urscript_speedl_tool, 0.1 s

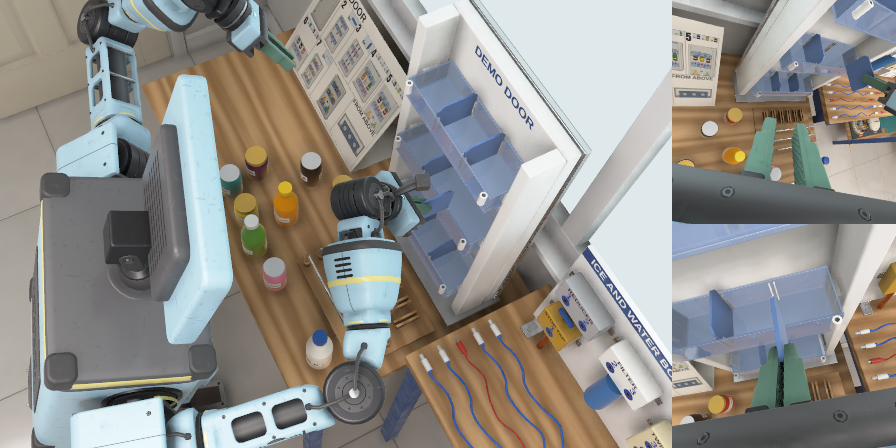R 207 1283 654, 62 72 31, 46 -1 -89, 3. L -50 1186 908, 69 69 -21, 9 -37 -92, 18. Base. Camera 1712, 3 90 43, 100 -4 0

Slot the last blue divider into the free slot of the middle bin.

speedl(in_tool([0.140, -0.022, 0.116, 0.00, 0.00, 0.00]), a=5) # right
rq_move(255) # right
speedl(in_tool([0.000, 0.000, 0.000, 0.00, 0.00, 0.00]), a=5) # left
rq_move(213) # left
set_base([0.000, 0.000, 0.00])
